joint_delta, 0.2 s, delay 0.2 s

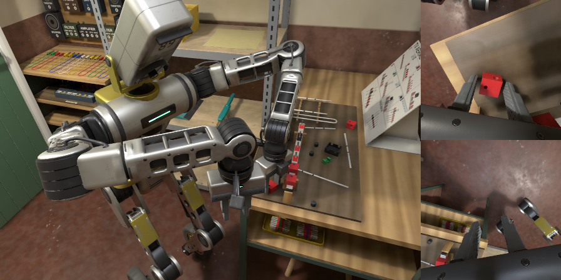R joints 116 19 -102 85 -65 89 96, 455 -50 1011, 0 0 -100, -54 -84 0, 35. L joints 113 49 -124 120 -84 69 -121, 377 199 852, 0 0 -100, 10 99 0, 44. Torso joints 337. Base. Camera 743 -359 1547, -60 52 -61, 68 73 -5

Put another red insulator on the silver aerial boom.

L500500500500500500500456 B500500500
